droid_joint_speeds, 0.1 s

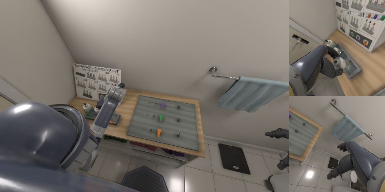R joints 50 34 -13 117 35 -115 -17, 411 -360 335, 0 0 -100, 100 9 0, 96, tips 15 -12 123, 21 106 124, 4 106 125, -13 107 122, -28 104 102. L joints 84 19 -75 106 -19 -106 78, 355 428 165, 0 0 -100, 6 -100 0, 41, tips 15 -18 124, 24 -73 125, 6 -73 125, -10 -43 56, -22 -41 51. Torso joints 715. Base. Head 26 50. Camera 102 34 771, 57 28 -77, 44 -90 0

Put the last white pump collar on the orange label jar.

[0.00, 0.00, 0.00, 0.00, 0.00, 0.00, 0.00, 0.00, 0.000, 0.000, 0.000, 0.000, 0.000, 0.000, 0.000, 0.000, 0.000, 0.000, 0.000, 0.000, 0.000, 0.000, 0.000, 0.08, -0.11, -0.07, -0.09, -0.09, 0.14, 0.01, 0.73, 0.000, 0.000, 0.000, 0.000, 0.000, 0.000, 0.000, 0.000, 0.000, 0.000, 0.000, 0.000, 0.000, 0.000, 0.000, 0.000, 0.000, 0.000, 0.00, 0.00, 0.00]
